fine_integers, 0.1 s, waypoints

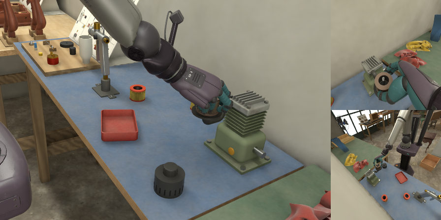R 556 -97 157, 55 26 -79, 43 -90 0, 47, tips 15 14 124, 24 76 125, 6 76 125, -10 41 57, -21 40 52. Camera 11 -554 507, 59 65 -48, 77 -63 8
55581,-9720,15706,-27806,-6222,-9459,4712,1513,1375,12417,2365,7563,12523,605,7611,12520,-951,4117,5715,-2112,3981,5204

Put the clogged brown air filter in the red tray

55591,-9706,17613,-27826,-6274,-9430,3212,1617,3172,12121,2258,6578,12343,602,6763,12322,-958,4137,5677,-2078,3982,5200
